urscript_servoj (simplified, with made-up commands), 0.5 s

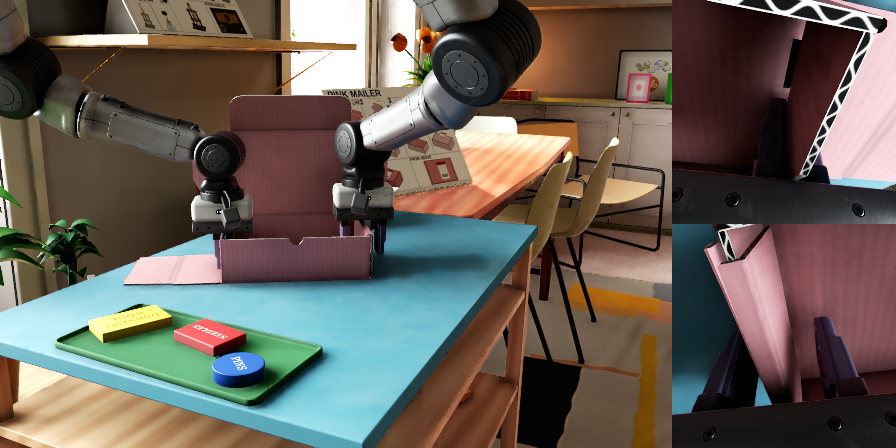R joints 12 39 -53 91 35 -69 24, 352 -268 35, 0 0 -100, -31 95 0, 45. L joints 27 7 -89 77 29 -73 97, 281 -50 18, 0 0 -100, -30 95 0, 3. Torso joints 552. Base. Camera -698 -441 341, 95 20 -25, 20 -98 0
right: servoj([0.2040, 0.6819, -0.9181, 1.5805, 0.6100, -1.2033, 0.4195])
right: rq_move(132)
left: servoj([0.4726, 0.1155, -1.5466, 1.3441, 0.4980, -1.2790, 1.6950])
left: rq_move(248)
set_torso([0.552])
set_base([0.000, 0.000, 0.0000])

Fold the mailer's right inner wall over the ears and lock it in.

right: servoj([0.2040, 0.6807, -0.9182, 1.5782, 0.6097, -1.2023, 0.4189])
right: rq_move(255)
left: servoj([0.4714, 0.1166, -1.5456, 1.3431, 0.4981, -1.2782, 1.6932])
left: rq_move(132)
